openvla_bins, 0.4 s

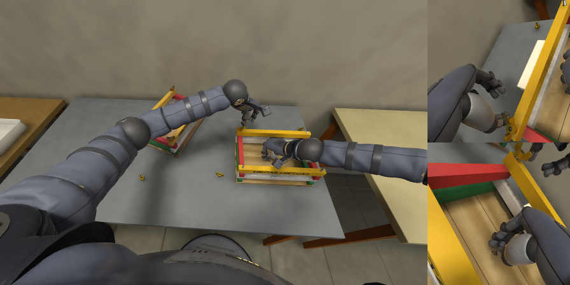R 224 67 690, 0 58 81, -47 -72 51, 0, tips 14 43 123, 23 49 125, 6 50 125, -10 43 56, -22 42 51. L 140 -87 673, 0 59 81, -65 61 -45, 30, tips 13 -25 124, 24 -71 126, 7 -70 125, -10 -40 66, -21 -39 59. Base. Camera 624, 0 -59 -81

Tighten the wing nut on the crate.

128 128 128 128 128 128 1 128 128 128 128 128 128 128 128 128 128 128 128 128 128 128 127 139 121 128 128 128 82 129 129 128 128 128 128 128 128 128 128 128 128 128 128 128 128 128 128
